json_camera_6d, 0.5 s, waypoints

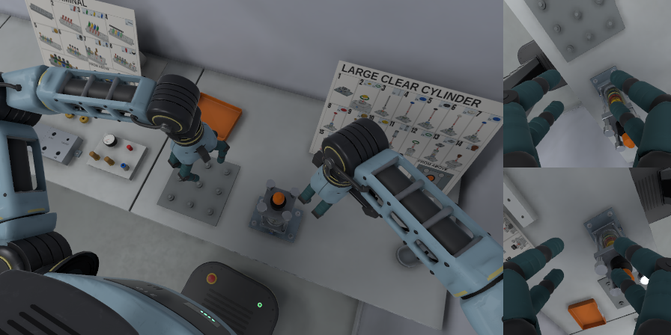R 154 57 619, 5 38 92, -77 61 -20, 47, tips 19 -30 132, 19 33 132, -19 34 132, -19 -34 132. L -106 -12 654, 5 37 93, 78 -59 20, 47, tips 19 30 131, 19 -33 132, -19 -33 132, -19 33 132. Base. Camera 886, -5 -38 -93
{"right": {"position": [0.154, 0.057, 0.619], "rotation": [0.639, 0.699, -0.322, -0.767, 0.608, -0.205], "gripper": 0.047, "thumb": [0.019, -0.030, 0.132], "index": [0.019, 0.033, 0.132], "middle": [-0.019, 0.034, 0.132], "ring": [-0.019, -0.034, 0.132]}, "left": {"position": [-0.106, -0.012, 0.654], "rotation": [-0.621, -0.716, 0.319, 0.783, -0.590, 0.197], "gripper": 0.047, "thumb": [0.019, 0.030, 0.131], "index": [0.019, -0.033, 0.132], "middle": [-0.019, -0.033, 0.132], "ring": [-0.019, 0.033, 0.132]}, "base": [0.000, 0.000, 0.000]}

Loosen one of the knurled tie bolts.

{"right": {"position": [0.093, 0.028, 0.651], "rotation": [0.268, 0.890, -0.370, -0.962, 0.265, -0.059], "gripper": 0.022, "thumb": [0.019, -0.017, 0.129], "index": [0.019, 0.015, 0.128], "middle": [-0.019, 0.015, 0.128], "ring": [-0.019, -0.015, 0.128]}, "left": {"position": [-0.127, -0.013, 0.668], "rotation": [-0.234, -0.897, 0.375, 0.971, -0.235, 0.043], "gripper": 0.023, "thumb": [0.019, 0.021, 0.130], "index": [0.019, -0.020, 0.131], "middle": [-0.019, -0.020, 0.131], "ring": [-0.019, 0.020, 0.131]}, "base": [0.000, 0.000, 0.000]}
